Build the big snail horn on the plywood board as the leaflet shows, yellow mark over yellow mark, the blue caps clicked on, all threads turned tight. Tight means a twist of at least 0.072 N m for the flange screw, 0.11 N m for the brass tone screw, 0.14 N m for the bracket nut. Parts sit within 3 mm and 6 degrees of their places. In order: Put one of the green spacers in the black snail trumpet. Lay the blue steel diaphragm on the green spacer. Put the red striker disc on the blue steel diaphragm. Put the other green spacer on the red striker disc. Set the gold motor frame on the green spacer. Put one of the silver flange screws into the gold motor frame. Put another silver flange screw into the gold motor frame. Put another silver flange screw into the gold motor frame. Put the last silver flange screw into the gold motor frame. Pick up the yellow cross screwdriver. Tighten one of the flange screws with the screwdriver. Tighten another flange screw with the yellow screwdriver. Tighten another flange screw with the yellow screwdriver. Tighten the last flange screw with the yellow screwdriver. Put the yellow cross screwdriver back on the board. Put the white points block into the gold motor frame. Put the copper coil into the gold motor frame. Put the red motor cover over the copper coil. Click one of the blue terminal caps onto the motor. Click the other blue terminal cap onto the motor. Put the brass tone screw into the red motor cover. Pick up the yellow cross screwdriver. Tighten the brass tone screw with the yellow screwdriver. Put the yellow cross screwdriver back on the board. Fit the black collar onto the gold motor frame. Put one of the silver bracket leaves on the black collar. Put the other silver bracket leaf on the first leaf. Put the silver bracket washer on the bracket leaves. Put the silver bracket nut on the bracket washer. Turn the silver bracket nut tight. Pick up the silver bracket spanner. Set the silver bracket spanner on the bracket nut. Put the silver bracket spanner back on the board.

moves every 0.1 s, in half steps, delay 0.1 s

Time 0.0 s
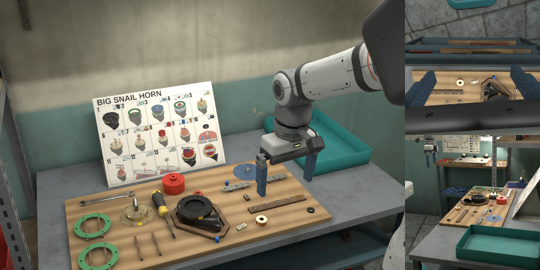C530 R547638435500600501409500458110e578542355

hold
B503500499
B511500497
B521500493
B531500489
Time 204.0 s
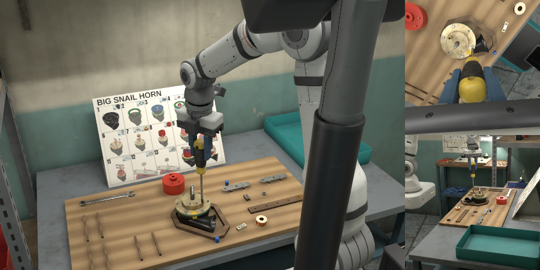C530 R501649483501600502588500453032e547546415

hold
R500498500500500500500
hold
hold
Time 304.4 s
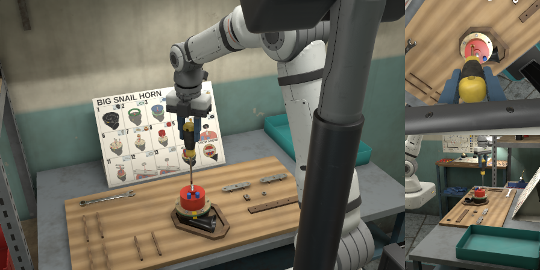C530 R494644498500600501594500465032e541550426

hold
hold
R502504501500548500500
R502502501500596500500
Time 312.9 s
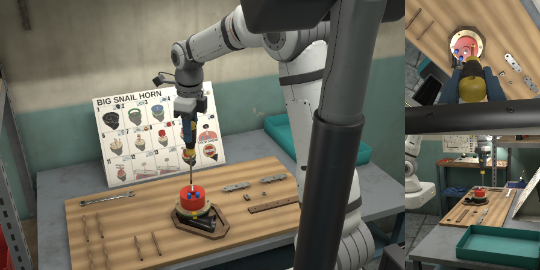C530 R494643498499600500521500598031e542550425

R501500498500374500500
R502498501499374502500
R500498500500374500500
R500500500500374500500
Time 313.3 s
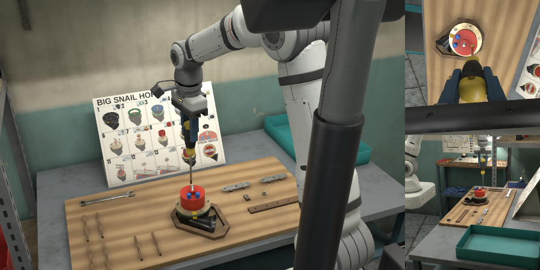C530 R494643498500600500438500578031e541550426

R501500498500374500500
R499500497500374500500
R498498499500374500500
R498498499500372500500
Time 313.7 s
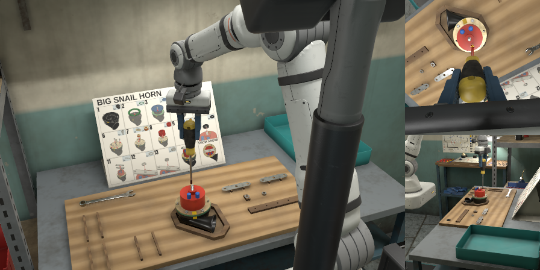C530 R494643498500600500400500502031e541550426

R503500502499372502500
R503500502499374502500
R500500500500374500500
R497498501500374500500
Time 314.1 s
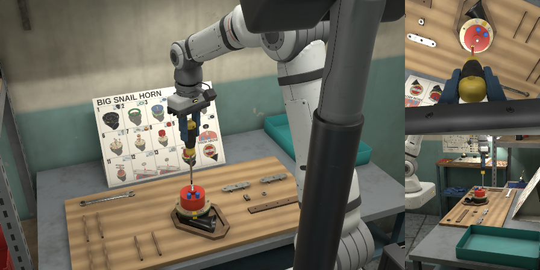C530 R494643498500600500435500424031e541550426

R498500499500374500500
R502498497502374501500
R502498497502374501500
R498498499500374500500
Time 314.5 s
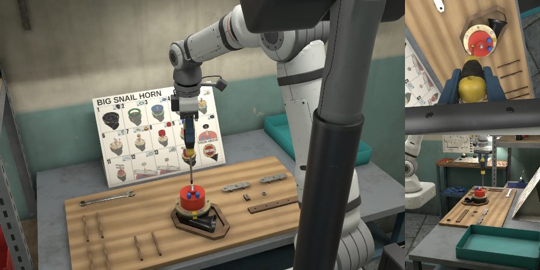C530 R494643498501600500517500402031e541550426

R499502502500382500500
R499510502500422500500
R501516498500466500500
R498512499
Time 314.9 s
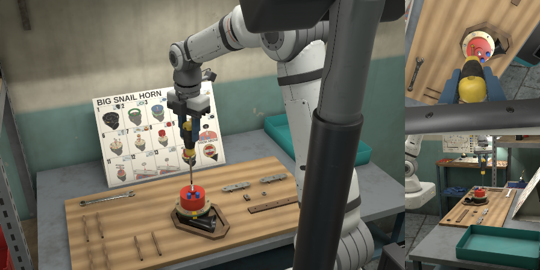C530 R494644498501600501581500441031e541550426

hold
hold
hold
R501502498502550501500
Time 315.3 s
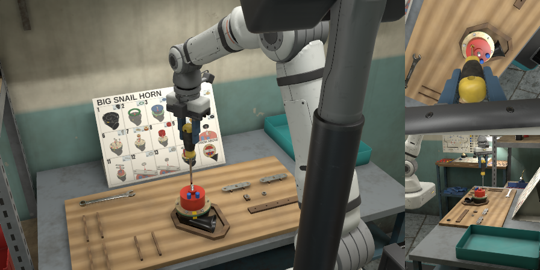C530 R494645498501600501582500443032e541550426

R502502501500600500500
R502502501500626500500
R500502500500626500500
R501502498500626500500
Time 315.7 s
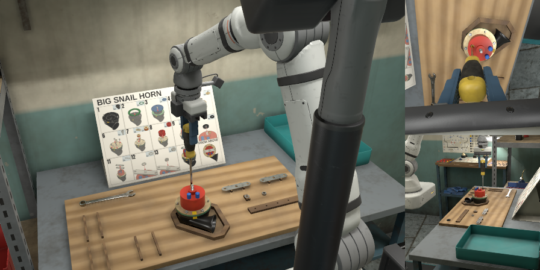C530 R494645498500600500542500409032e541550426

R501502498500628500500
R499502502498628499500
R500502500498628499500
R500502500498626499500
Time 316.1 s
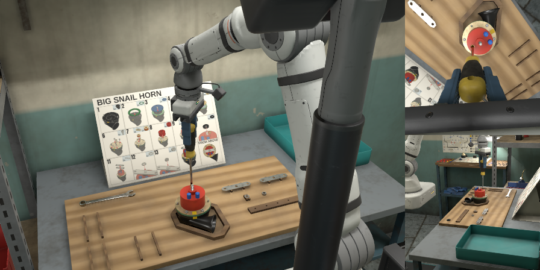C530 R494645498500600501456501410032e541550426

R501502498500626500500
R499502497500626500500
R499502497500626500500
R501502498499626502500
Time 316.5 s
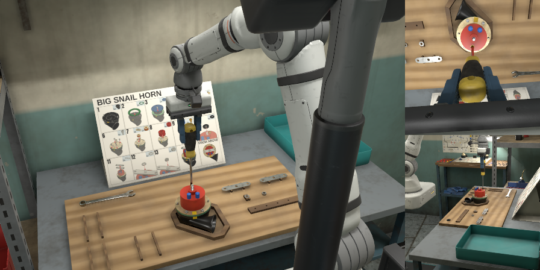C530 R494645498500600500403501477032e541550426

R501502498499628502500
R499502502497628501500
R499502502497626501500
R501502498499626502500
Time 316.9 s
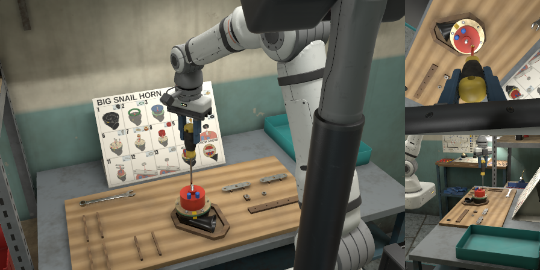C530 R494645498500600500420500560032e541550426

R499502494502626501500
R498502499500626500500
R499502502497626501500
R499502502499628502500
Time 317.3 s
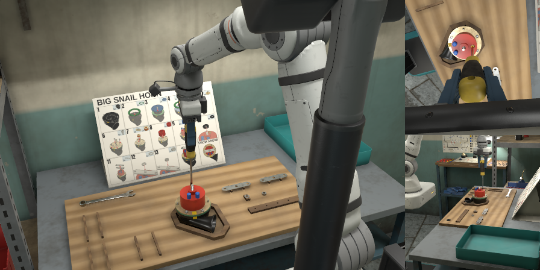C530 R494645497500600501495499600032e541550426

R499500497502620501500
R499492497502578501500
R499484502499524502500
R499484502499456502500
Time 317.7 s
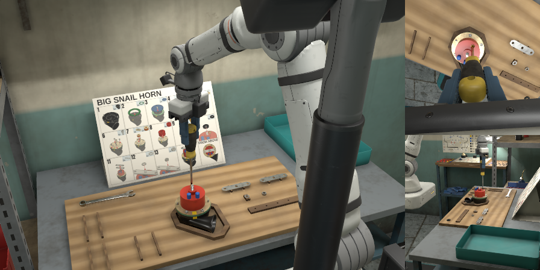C530 R494645497500600501566499575032e541550426

R500492500500406500500
R500498500500380500500
R500500500500374500500
R500500500500374500500
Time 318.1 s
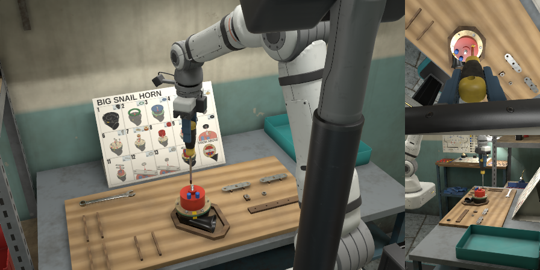C530 R494643498499600500521500598032e542550425

R498500499500374500500
R502498501499374502500
R502500501499374502500
R500500500500374500500
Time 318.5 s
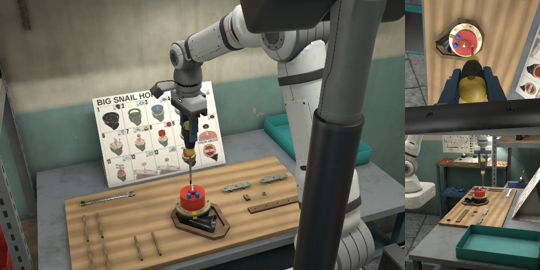C530 R494643498500600500438500578032e541550426

R500500500500374500500
R498498499500372500500
R501498498500372500500
R500498500500374500500
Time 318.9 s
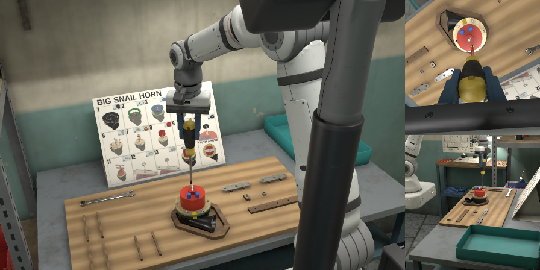C530 R494643498500600499400500502032e541550426

R499500497500374500500
R502500501499374502500
R502500501499374502500
R500498500500374500500
